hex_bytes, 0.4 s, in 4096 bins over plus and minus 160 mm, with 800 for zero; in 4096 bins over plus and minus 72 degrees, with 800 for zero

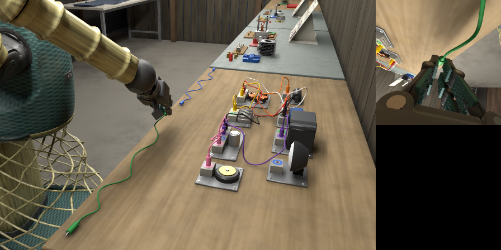R -71 416 982, 23 66 71, -97 11 21, 12. Base. Camera 501, 0 44 90, 100 0 0

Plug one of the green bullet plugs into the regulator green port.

55E5DC78677F9D3572FFF800800800
